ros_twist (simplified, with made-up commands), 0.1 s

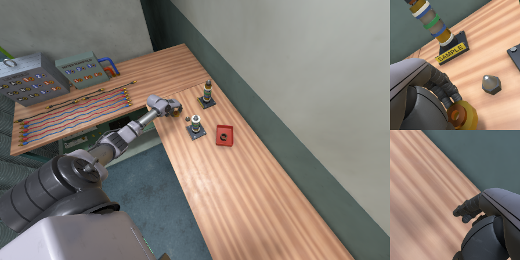R 291 -414 102, 0 0 -100, 100 0 0, 96, tips 15 -12 123, 26 105 124, 5 106 125, -16 106 122, -40 102 103. L 486 550 63, 2 0 -100, -100 0 -2, 39, tips 15 -17 124, 23 -71 125, 5 -72 125, -12 -41 58, -27 -38 53. Base. Head 48 62. Camera 203 47 879, 31 34 -89, 74 -67 0

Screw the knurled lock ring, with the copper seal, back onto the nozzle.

right_twist: {linear: {x: 0.000, y: 0.000, z: 0.000}, angular: {x: 0.00, y: 0.00, z: 0.00}}
right_gripper: {position: 0.096}
right_thumb: {thumb_x: 0.000, thumb_y: 0.000, thumb_z: 0.000}
right_index: {index_x: 0.000, index_y: 0.000, index_z: 0.000}
right_middle: {middle_x: 0.000, middle_y: 0.000, middle_z: 0.000}
right_ring: {ring_x: 0.000, ring_y: 0.000, ring_z: 0.000}
right_little: {little_x: 0.000, little_y: 0.000, little_z: 0.000}
left_twist: {linear: {x: 0.011, y: -0.111, z: 0.204}, angular: {x: 0.03, y: 0.00, z: 0.17}}
left_gripper: {position: 0.024}
left_thumb: {thumb_x: 0.000, thumb_y: -0.020, thumb_z: -0.020}
left_index: {index_x: 0.000, index_y: 0.010, index_z: -0.010}
left_middle: {middle_x: 0.000, middle_y: 0.000, middle_z: -0.010}
left_ring: {ring_x: -0.001, ring_y: -0.008, ring_z: -0.016}
left_little: {little_x: 0.000, little_y: 0.000, little_z: 0.000}
cmd_vel: {linear: {x: 0.000, y: 0.000}, angular: {z: 0.00}}
head: {pan: 0.00, tilt: 0.00}
